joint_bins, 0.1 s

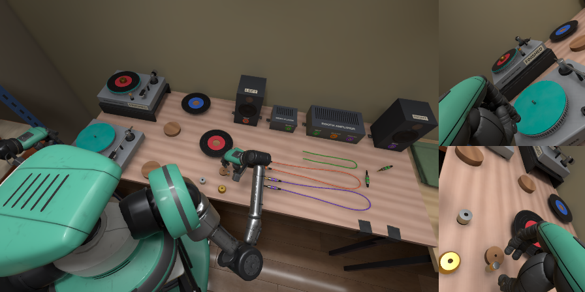R joints -45 15 75 133 88 -89 -49, 168 -463 86, 1 0 -100, 93 36 1, 30, tips 15 24 124, 24 69 125, 6 69 125, -10 40 66, -21 39 59. L joints 68 66 -59 111 91 -43 -11, 528 149 196, 22 -26 -94, -61 71 -34, 0, tips 21 -44 80, 18 -48 125, 6 -44 75, -10 -40 66, -22 -39 60. Torso joints 278. Base. Camera -192 -221 913, 49 -25 -84, -44 -90 1

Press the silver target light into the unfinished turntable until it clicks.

128 128 128 128 128 128 128 81 128 128 128 128 128 128 128 128 128 128 128 128 128 128 128 128 128 128 128 128 128 128 0 128 128 128 128 128 128 128 128 128 128 128 128 128 128 128 128 128 128 128
